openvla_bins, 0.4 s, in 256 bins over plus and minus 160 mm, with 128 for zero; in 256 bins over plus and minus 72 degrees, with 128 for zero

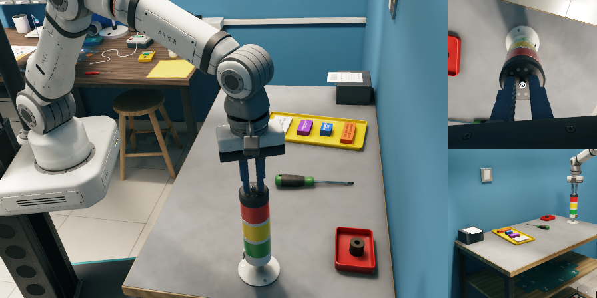R 54 64 794, 9 82 56, -99 13 -3, 15. Camera 748, -9 -82 -57

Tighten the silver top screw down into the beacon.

128 128 128 123 80 95 34
